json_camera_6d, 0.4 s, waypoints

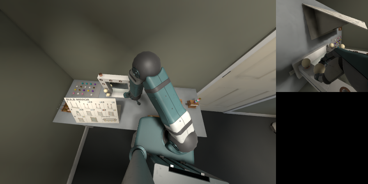R -72 14 886, 24 -20 95, -95 16 27, 30, tips 14 24 124, 23 69 126, 5 68 125. Base. Head 12 62. Camera 949, 0 -47 -88
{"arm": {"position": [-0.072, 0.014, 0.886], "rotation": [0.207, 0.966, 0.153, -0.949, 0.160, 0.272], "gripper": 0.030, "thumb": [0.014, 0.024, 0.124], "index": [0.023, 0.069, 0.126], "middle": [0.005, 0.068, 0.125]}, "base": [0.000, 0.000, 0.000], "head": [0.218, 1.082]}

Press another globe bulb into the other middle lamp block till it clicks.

{"arm": {"position": [-0.070, 0.003, 0.892], "rotation": [0.191, 0.970, 0.151, -0.949, 0.143, 0.281], "gripper": 0.015, "thumb": [0.019, 0.056, 0.113], "index": [0.020, 0.046, 0.118], "middle": [0.005, 0.058, 0.122]}, "base": [0.000, 0.000, 0.000], "head": [0.217, 1.082]}
